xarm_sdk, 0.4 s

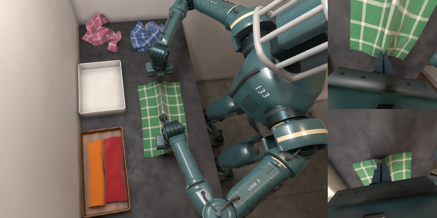R 377 -225 51, -5 0 -100, -100 -1 5, 2. L 385 100 53, -2 1 -100, -100 2 2, 2. Camera 511 372 1063, -12 -40 -91, -99 15 6
right.set_servo_cartesian([377.4, -225.5, 51.2, 177.3, 0.1, -89.6])
right.set_gripper_position(19)
left.set_servo_cartesian([385.0, 100.1, 52.6, 178.6, 0.3, -91.1])
left.set_gripper_position(19)

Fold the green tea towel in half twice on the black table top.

right.set_servo_cartesian([369.3, -226.4, 85.9, 174.3, -0.1, -89.6])
right.set_gripper_position(0)
left.set_servo_cartesian([374.3, 100.7, 87.4, 175.4, 0.1, -90.7])
left.set_gripper_position(0)
